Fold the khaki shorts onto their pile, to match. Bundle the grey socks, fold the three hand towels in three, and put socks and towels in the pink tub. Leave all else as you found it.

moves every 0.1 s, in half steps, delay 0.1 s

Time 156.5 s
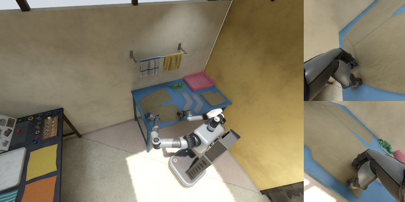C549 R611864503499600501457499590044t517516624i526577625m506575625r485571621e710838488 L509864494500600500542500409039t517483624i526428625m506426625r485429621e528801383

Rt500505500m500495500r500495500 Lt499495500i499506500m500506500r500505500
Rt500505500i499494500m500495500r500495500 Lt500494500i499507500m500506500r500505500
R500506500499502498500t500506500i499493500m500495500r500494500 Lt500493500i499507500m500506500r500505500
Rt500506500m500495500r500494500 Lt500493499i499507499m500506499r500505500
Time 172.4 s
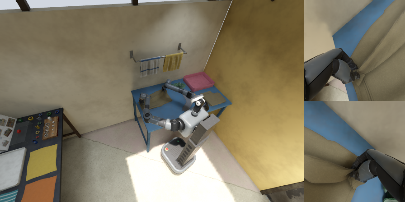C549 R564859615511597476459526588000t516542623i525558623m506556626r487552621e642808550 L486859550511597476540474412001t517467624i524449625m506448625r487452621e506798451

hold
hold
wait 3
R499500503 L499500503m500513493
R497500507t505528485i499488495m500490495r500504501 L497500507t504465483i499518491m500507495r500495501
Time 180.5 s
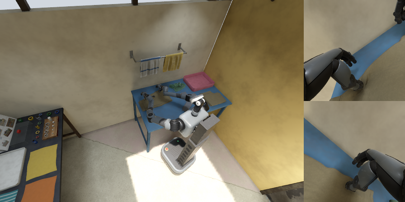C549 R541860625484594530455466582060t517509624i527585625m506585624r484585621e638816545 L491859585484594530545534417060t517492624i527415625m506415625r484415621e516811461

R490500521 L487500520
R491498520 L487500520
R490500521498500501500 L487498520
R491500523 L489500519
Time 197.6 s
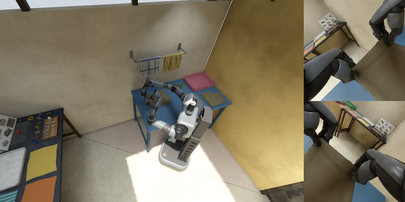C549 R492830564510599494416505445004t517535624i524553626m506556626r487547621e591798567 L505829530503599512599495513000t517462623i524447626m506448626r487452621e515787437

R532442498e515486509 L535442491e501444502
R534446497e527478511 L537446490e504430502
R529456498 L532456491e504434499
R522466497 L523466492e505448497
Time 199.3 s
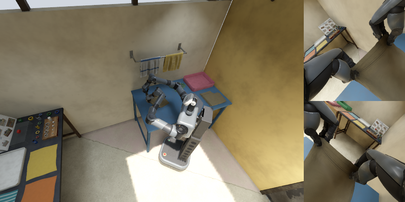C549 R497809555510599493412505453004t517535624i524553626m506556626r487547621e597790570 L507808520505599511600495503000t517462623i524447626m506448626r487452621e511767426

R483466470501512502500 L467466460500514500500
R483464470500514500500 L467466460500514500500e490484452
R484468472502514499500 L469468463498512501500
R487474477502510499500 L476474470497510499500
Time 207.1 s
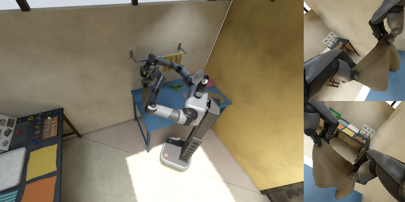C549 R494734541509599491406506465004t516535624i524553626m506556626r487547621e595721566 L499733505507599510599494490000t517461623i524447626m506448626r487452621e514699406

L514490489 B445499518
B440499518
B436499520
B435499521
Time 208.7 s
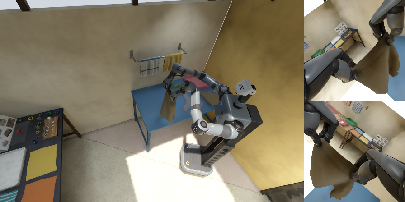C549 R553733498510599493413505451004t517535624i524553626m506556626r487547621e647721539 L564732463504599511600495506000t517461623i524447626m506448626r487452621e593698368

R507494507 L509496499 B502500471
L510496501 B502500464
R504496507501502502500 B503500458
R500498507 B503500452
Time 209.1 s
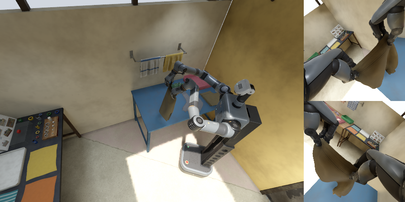C549 R560733510510599492409505458004t516535624i524553626m506556626r487547621e656721543 L568732474505599511600495498000t517461623i524447626m506448626r487452621e588698377

L499500498 B504500446
B504499441
L503498498 B505499437
R506496506 B505499432
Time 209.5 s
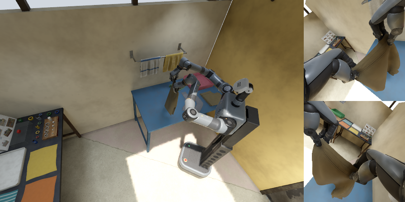C549 R574733531508599491404505474004t516535624i524553626m506556626r487547621e676721549 L576732495507599510598495482000t517461623i524447626m506448626r487452621e581698396

B505499428
L503498498 B505499424
B505499421
B506499419
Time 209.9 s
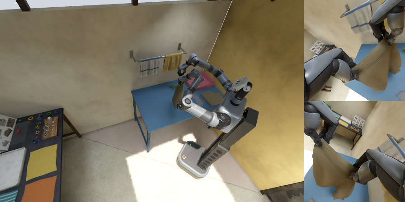C549 R600733556506599489400505495003t515535624i524553626m506556626r487547621e702721551 L594732520509599508592495461000t517461623i524447626m506448626r487452621e577698422

B506499418
B506499417
Ri498472486 B505499417
B506499417
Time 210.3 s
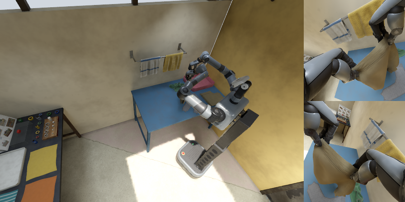C549 R634733577503599488402505520003t515535624i524553626m506557626r487547621e732721546 L619732543511599506579495439000t518461623i524447626m506448626r487452621e579698453

R506496501 B506499419
Lt505462479 B505499420
B505499422
B505499425
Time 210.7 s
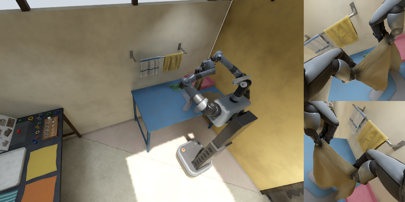C549 R673733588500599488410505544003t514536623i524553626m506557626r487547621e760721534 L650732559512599503562495421000t518461623i524447626m506448626r487452621e589698482

B505499429
B504499433
R501496502 B504499438
B504499443
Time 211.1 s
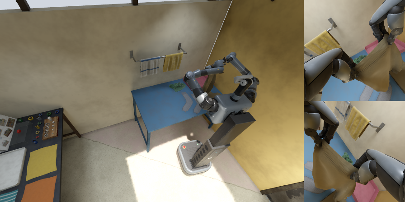C549 R709733589497599488422505563003t514536623i524553626m506557626r487547621e782721517 L681732567512599500543495410000t518461623i524447626m506448626r487452621e603698505

Rm500483491 B504499448
L493498497 B503499454
L493498497 B502499461
R500496500 B502499466
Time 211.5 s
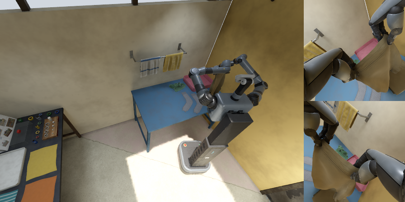C549 R735733586495599489434505575002t513536623i524552626m506557627r487547621e795721503 L703732568512599498527495404000t518461623i524447626m506448626r487452621e616698519

B502499473
B501499480
B500499487
R499498503 L492498498
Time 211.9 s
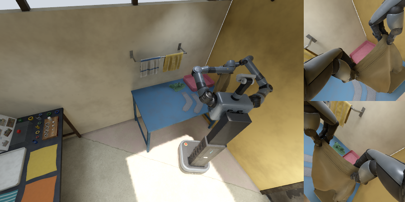C549 R748733582494599489440505580002t513536623i524552626m506557627r487547621e800721494 L715732567512599497519495402000t518461623i524447626m506448626r487452621e624698526

hold
hold
R503496501
hold
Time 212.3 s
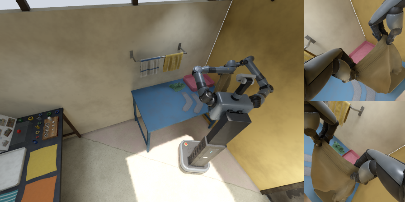C549 R749733582494599489441505581002t513536623i524552626m506557627r487547621e801721493 L716732566512599497518495402000t518461623i524447626m506448626r487452621e625698526

hold
R502500499500500500500 L502500499500500500500 B500500500
hold
R500498500 L496498498
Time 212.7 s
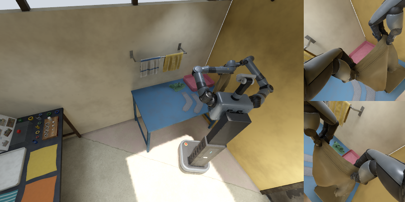C549 R749733581494599489441505581002t513536623i524552625m506557627r487547621e801721493 L716732567512599497518495402000t518461623i524447626m506448626r487452621e625699526

hold
hold
hold
hold
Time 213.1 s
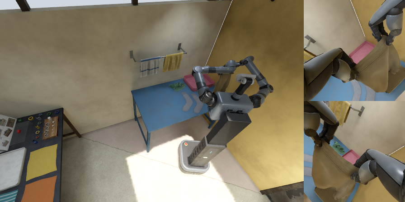C549 R748733581494599489441505580002t513536623i524552625m506557627r487547621e801721493 L716732567512599497518495402000t518461623i524447626m506448626r487452621e625699526

hold
hold
hold
hold
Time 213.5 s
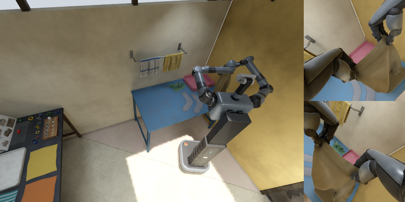C549 R748733582494599489441505581002t513536623i524552625m506557627r487547621e801721493 L716732567512599497518495402000t518461623i524447626m506448626r487452621e625699526

hold
hold
hold
hold
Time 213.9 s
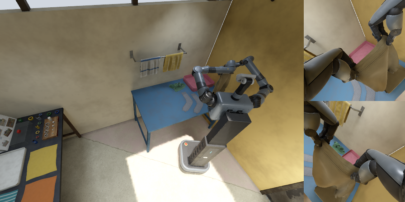C549 R748733581494599489441505580002t513536623i524552625m506557627r487547621e801721493 L716732567512599497518495402000t518461623i524447626m506448626r487452621e625699526

hold
hold
Li498529485
hold
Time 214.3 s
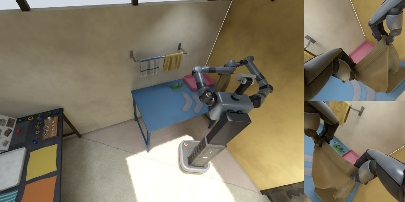C549 R748733582494599489441505580002t513536623i524552625m506557627r487547621e801721493 L716732567512599497518495402000t518460623i524447626m506448626r487452621e625699526

hold
hold
hold
hold
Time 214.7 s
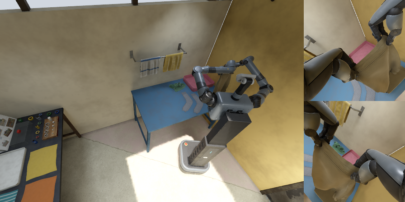C549 R748733581494599489441505580002t513536623i524552625m506557627r487547621e801721493 L716732567512599497518495402000t518460623i524447626m506448626r487452621e625699526

hold
hold
hold
hold
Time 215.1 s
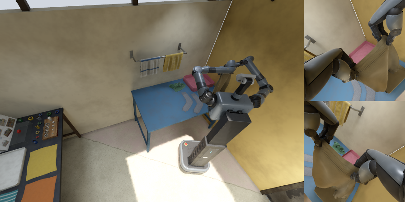C549 R748733581494599489441505580002t513536623i524552625m506557627r487547621e801721493 L716732567512599497518495402000t518460623i524447626m506449626r487452621e625699526

hold
hold
hold
hold
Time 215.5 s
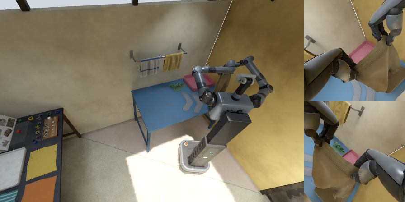C549 R748733581494599489441505580002t513536623i524552625m506557627r487547621e801721493 L716732567512599497518495402000t518460623i524447626m506448626r487452621e625699526

hold
hold
hold
hold
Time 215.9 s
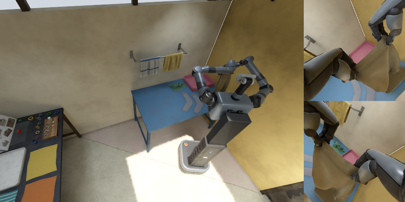C549 R748733581494599489441505580002t513536623i524552625m506557627r487547621e801721493 L716732567512599497518495402000t518460623i524447626m506448626r487452621e625699526

hold
B503500500
B512500500
B524500501
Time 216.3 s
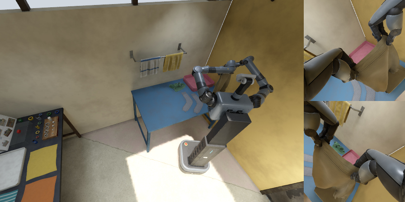C549 R748733582494599489441505581002t513536623i524552625m506557627r487547621e801721494 L716732567512599497518495402000t518460623i524447626m506448626r487452621e625699527

B530500503
B527500505
B515500505
hold
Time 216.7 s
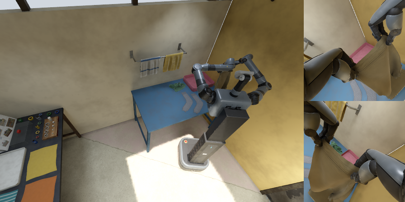C549 R750734593494599489441505581002t513536623i524552625m506557627r487547621e802721504 L718733579512599497518495402000t518460623i524447626m506448626r487452621e626699538

hold
hold
hold
hold
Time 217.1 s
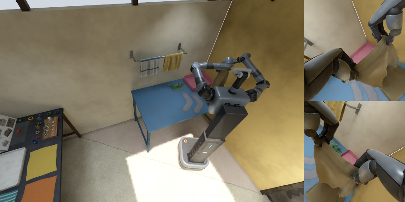C549 R748734596494599489440505580002t513536623i524552625m506557627r487547621e803721505 L716733581512599497519494402000t518460623i524447626m506448626r487452621e625698538

hold
hold
hold
hold
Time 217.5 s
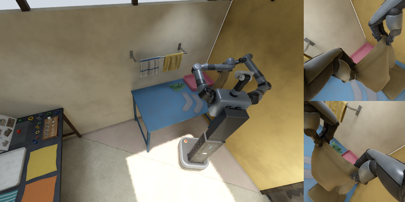C549 R749733593494599490441505580002t513536623i524552625m506557627r487547621e802721506 L717732578512599497518495402000t518460623i524447626m506448626r487452621e626699539

R498494487 L498494487
R498490489503500501500 L497492488503500501500
R500492507506500501500 L497494507506500501500
R499498532507502503500 L496500534507502503500
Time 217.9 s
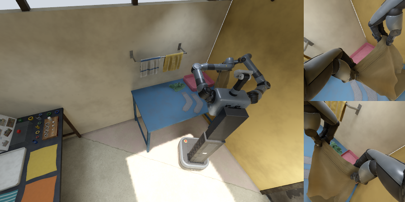C549 R749733594493599490441505580002t513536623i524552625m506557627r487547621e801721506 L716732579512599497518495402000t518460623i524447626m506448626r487452621e626699539

R497500550507502503500 L493504552508502505500
R496498555509502503500 L491502556509502503500
R496492548512502504500 L492498550510502505500
R496490541514502503500 L491494544512502507500
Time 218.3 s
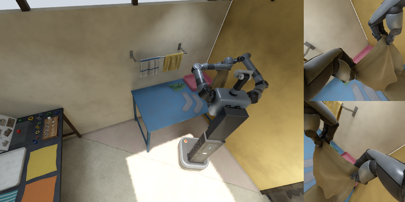C549 R748733603491599495442499581002t513536623i524552625m506557627r487547621e798722510 L715733589510599503517501402000t518460623i524447626m506448626r487452621e627699539

R496490541514502503500 L492494543512502504500
R496492545512502504500 L493498548512502504500
R498494549512502504500 L493500552510502505500e507498500
R498494552512502504500 L493500555510502505500e509494499
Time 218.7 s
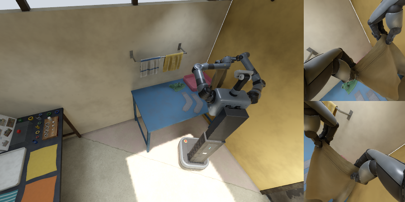C549 R747731613488599504443490581002t513536623i524552625m506557627r487547621e793722515 L714732599506599511516510402000t518460623i524447626m506448626r487452621e629700539

R495494551512502504500 L491498551512502504500
R496494548512502504500 L488498548513502506500
R496490545512504504500 L490496547513502506500
R497492540512504504500i498472485 L492498543510502505500
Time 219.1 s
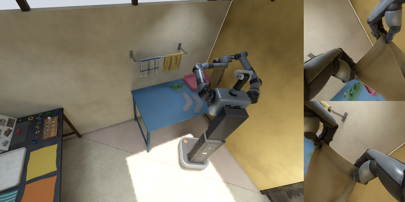C549 R745731625485598512444481581002t513536623i524552625m506558627r487547621e787722520 L712732611502598519514519403000t517460623i524447626m506448626r487452621e631700540

R499494532511502502500 L494498535508502505500
R501496521 L495498522
L495498508503500501500
R502494499
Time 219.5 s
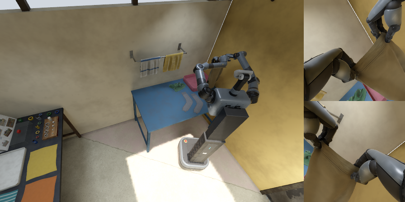C549 R744730632483597518446475580002t513537623i524553626m506558627r487547621e783721523 L711732619500597524512524404000t517460623i524447626m506448626r487452621e633701540

hold
hold
R503500498 L497502499
R503512501e503510498 L497514499e499510498
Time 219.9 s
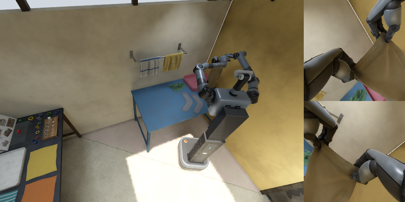C549 R744730632483597519446475580002t513537623i524553626m506558627r487547621e783721523 L711732619500597525512525404000t517460623i524447626m506448626r487452621e633701540

R503528501e503528498 L497532499e499528498
R503542498e502544499 L497544499e500544500
R503550498e503548498 L497550499e498548501
R502550499e503548498 L497552499e498546501
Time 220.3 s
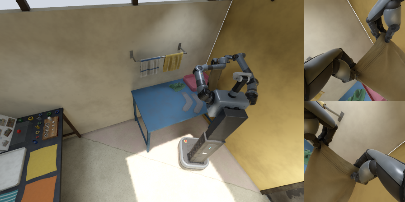C549 R744736632483597519446475580002t513537623i524553626m506558627r487547621e783727523 L711738619500597525512525404000t517460623i524447626m506448626r487452621e633707540

R502544499e502544499 L497546499e498544501
R503536498e502540499 L496538498e498540501
R502524496e500532500 L498526497e499532498
R502510496e500518500 Le499520498
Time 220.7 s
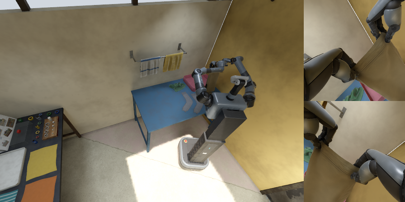C549 R744747633483597519446475580002t513537623i524553626m506558627r487547621e783737523 L711749619500597525512525404000t517460623i524447626m506448626r487452621e633717540

L496498498
L496496498
hold
hold
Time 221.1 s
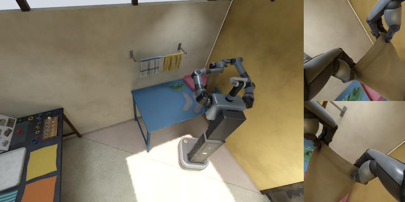C549 R744749632483597519446475580002t513537623i524553626m506558627r487547621e783739523 L711751619500597525512525404000t517460623i524447626m506448626r487452621e633719540

hold
hold
hold
hold
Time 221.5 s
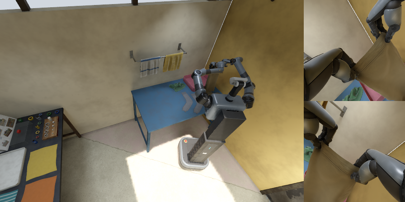C549 R744749632483597519446475580002t513537623i524553626m506558627r487547621e783739523 L711751619500597525512525404000t517460623i524447626m506448626r487452621e633719540

hold
hold
hold
hold
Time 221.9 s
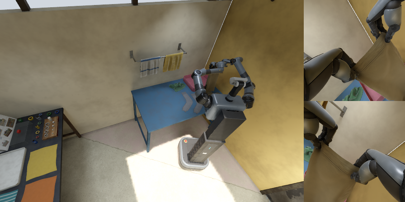C549 R744749632483597519446475580002t513537623i524553626m506558627r487547621e783739523 L711751619500597525512525404000t517460623i524447626m506448626r487452621e633719540

hold
hold
hold
hold
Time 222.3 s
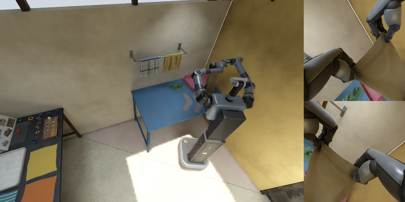C549 R744749632483597519446475580002t513537623i524553626m506558627r487547621e783739523 L711751619500597525512525404000t517460623i524447626m506448626r487452621e633719540

hold
hold
hold
hold
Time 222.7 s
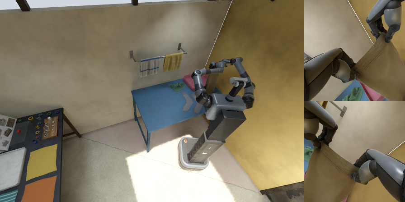C549 R744749632483597519446475580002t513537623i524553626m506558627r487547621e783739523 L711751619500597525512525404000t517460623i524447626m506448626r487452621e633719540

hold
hold
hold
hold
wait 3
